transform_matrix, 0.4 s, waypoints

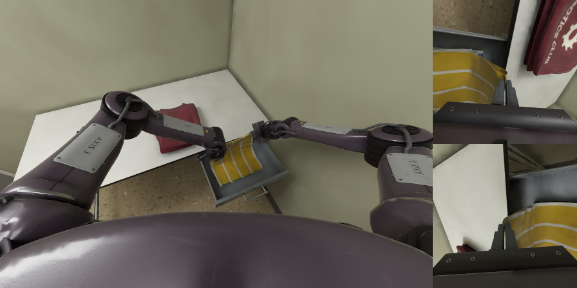R 636 -212 881, 53 23 -82, -75 -32 -58, 3. L 531 22 880, 54 9 -84, 74 41 53, 3. Base. Head 0 57. Camera 127 -2 1566, 54 0 -84, 0 -100 0
right matrix: 0.400 -0.748 0.529 0.636 -0.917 -0.324 0.234 -0.212 -0.004 -0.579 -0.816 0.881; gripper: 0.003
left matrix: -0.394 0.743 0.541 0.531 0.906 0.412 0.095 0.022 -0.152 0.528 -0.835 0.880; gripper: 0.003
base: 0.000 0.000 0.000
head: 0.001 1.001

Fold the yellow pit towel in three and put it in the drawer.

right matrix: 0.399 -0.748 0.530 0.648 -0.917 -0.324 0.233 -0.207 -0.003 -0.579 -0.816 0.867; gripper: 0.005
left matrix: -0.395 0.748 0.533 0.544 0.908 0.406 0.103 0.028 -0.140 0.525 -0.840 0.867; gripper: 0.004
